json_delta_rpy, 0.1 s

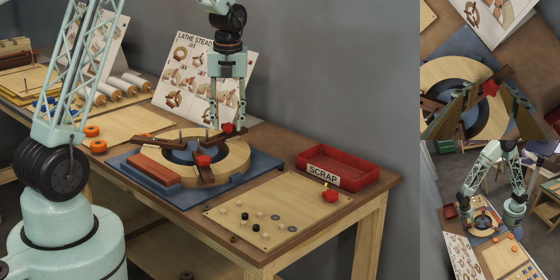R 67 -627 91, 0 0 -100, -73 -68 0, 58. Camera -1154 538 827, 67 -60 -43, -67 -74 -1

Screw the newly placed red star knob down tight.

{"arm": {"rotation": {"roll": 0.0, "pitch": 0.0, "yaw": 8.5}}}
